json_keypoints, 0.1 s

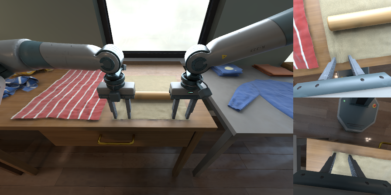R 465 -152 814, 0 0 -100, 1 100 0, 50. L 467 110 814, 0 0 -100, -1 -100 0, 51. Base. Head 0 40. Camera 139 0 1197, 76 0 -65, 0 -100 0
{"right": {"points": [464.5, -152.2, 933.6, 464.8, -187.3, 813.6, 465.1, -117.2, 813.6]}, "left": {"points": [466.9, 109.7, 933.5, 466.4, 74.5, 813.5, 467.2, 145.5, 813.6]}, "base": [0.0, 0.0, 0.000], "head": [0.001, 0.699]}

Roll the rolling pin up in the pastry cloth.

{"right": {"points": [464.5, -146.5, 931.8, 464.7, -179.9, 811.8, 465.0, -112.7, 811.9]}, "left": {"points": [467.1, 103.5, 930.7, 466.4, 69.9, 810.6, 467.1, 138.0, 810.9]}, "base": [0.0, 0.1, 0.000], "head": [0.002, 0.699]}
